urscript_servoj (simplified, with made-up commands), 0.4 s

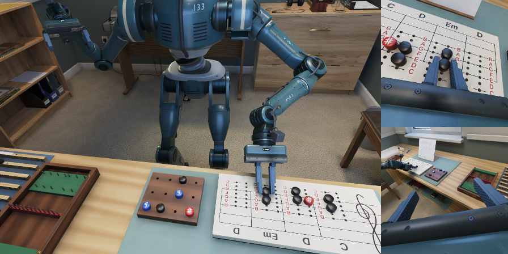R joints -19 41 74 134 -65 85 -27, 294 -360 1099, 75 59 -31, 64 -76 10, 110. L joints 38 51 -55 99 13 -50 -118, 596 297 804, 81 5 -59, 7 -100 0, 21. Torso joints 342. Base. Camera 1001 184 1349, -76 -16 -63, -16 99 -6
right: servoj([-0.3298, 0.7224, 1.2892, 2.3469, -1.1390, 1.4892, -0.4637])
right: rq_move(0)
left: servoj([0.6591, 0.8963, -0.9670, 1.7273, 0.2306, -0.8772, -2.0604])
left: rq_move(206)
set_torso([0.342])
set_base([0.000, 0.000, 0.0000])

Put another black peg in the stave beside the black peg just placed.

right: servoj([-0.3302, 0.7205, 1.2888, 2.3474, -1.1395, 1.4895, -0.4652])
left: servoj([0.6616, 0.8996, -0.9661, 1.7291, 0.2365, -0.8779, -2.0636])
left: rq_move(171)
set_base([0.000, 0.000, 0.0002])
